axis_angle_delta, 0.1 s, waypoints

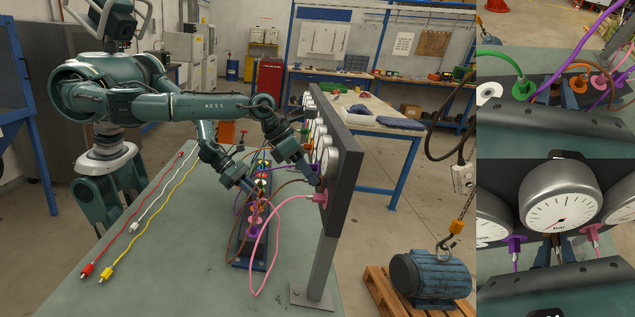R 743 -373 256, 68 -14 -72, 1 -98 21, 19. L 612 -207 89, 84 -27 -46, -31 -95 0, 19. Base. Camera 633 -965 562, -11 90 -42, 99 15 7

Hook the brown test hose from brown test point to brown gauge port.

right position: 0.0 0.0 0.0; rotation: 0.03 0.99 -0.10 0.2; gripper: 3.2
left position: 0.1 0.1 0.1; rotation: -0.21 -0.29 0.93 0.2; gripper: 3.2
base: 0.0 0.0 0.0
